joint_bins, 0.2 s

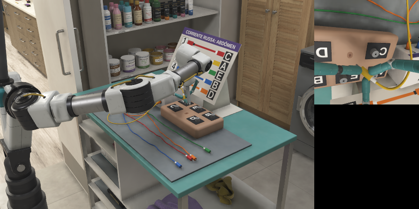R joints 113 46 -105 68 -62 72 131, 728 -206 110, 21 37 -91, 35 83 42, 13, tips 0 -16 166, 10 5 167, -11 5 166. Torso joints 250. Base. Camera -175 -1384 832, 49 75 -44, 83 -56 -4

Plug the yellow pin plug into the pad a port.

118 117 136 113 140 115 127 1 128 128 128 128 128 128 128 128 128 128 128 128 128
